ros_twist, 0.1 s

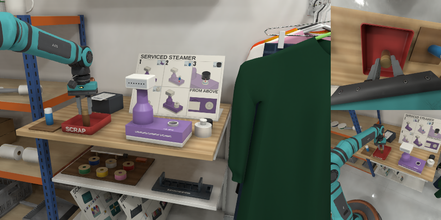R 680 301 68, 1 0 -100, -71 71 -1, 28. Camera 30 -729 443, 71 64 -30, 67 -75 -1

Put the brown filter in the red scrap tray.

twist: {linear: {x: 0.004, y: 0.003, z: -0.002}, angular: {x: 0.00, y: 0.00, z: 0.00}}
gripper: {position: 0.052}
